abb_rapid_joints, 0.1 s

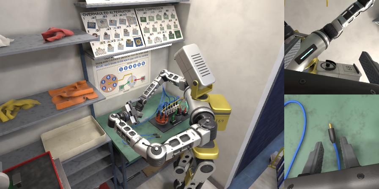R joints 85 59 -119 100 73 -26 -169, 488 -242 70, 41 33 -85, 63 -78 0, 32. L joints 83 33 -76 77 -15 92 -130, 387 37 413, -69 -71 -13, 41 -53 74, 110. Torso joints 475. Base. Camera 342 911 1043, 4 -86 -52, -100 -5 -1
T_ROB_R: MoveAbsJ [84.6,58.9,-118.8,100.2,73.3,-26.1,-168.9], vmax, fine, tool0;
T_ROB_R: g_MoveTo 31.5;
T_ROB_L: MoveAbsJ [82.6,32.8,-75.9,77.4,-15.4,91.7,-130.2], vmax, fine, tool0;
T_ROB_L: g_MoveTo 110.0;
Set_torso [475.3];
Set_base [0.0,0.0,0.0];

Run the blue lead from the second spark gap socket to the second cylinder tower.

T_ROB_R: MoveAbsJ [84.4,58.7,-118.8,99.9,73.2,-26.0,-168.8], vmax, fine, tool0;
T_ROB_R: g_MoveTo 28.5;
Set_base [-0.1,0.1,0.0];
